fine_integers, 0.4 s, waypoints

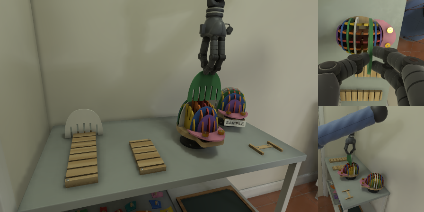R 608 -242 1125, -4 3 -100, -87 50 5, 0, tips 0 -12 176, 15 10 178, -15 10 178. Camera 266 432 1216, 62 -72 -32, -75 -66 5
60784,-24152,112489,15650,-27061,-705,0,0,-1250,17615,1517,990,17762,-1517,982,17798

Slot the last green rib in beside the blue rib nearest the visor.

60792,-24253,107585,15739,-26943,-825,0,0,1009,16447,1517,-589,16997,-1517,-792,17001
